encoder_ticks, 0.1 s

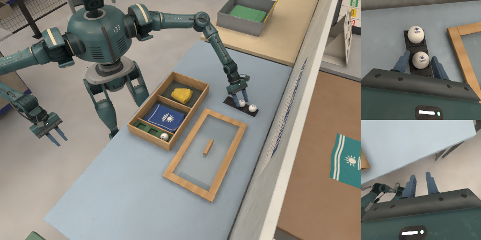R joints 95 94 -99 125 83 -63 11, 396 -373 172, 38 15 -91, 35 -94 0, 26. L joints 80 70 -115 69 102 -15 -1, 561 557 38, 67 4 -75, 6 -100 1, 55. Torso joints 407. Base. Camera 1127 -179 1009, -53 30 -80, 51 86 -2
3127,3117,922,3468,2988,1332,2178,26,2959,2843,742,2827,3204,1873,2037,55,407,0,0,2048

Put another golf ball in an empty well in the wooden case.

3127,3117,922,3468,2988,1332,2178,26,2951,2839,745,2822,3208,1879,2034,55,407,0,0,2048
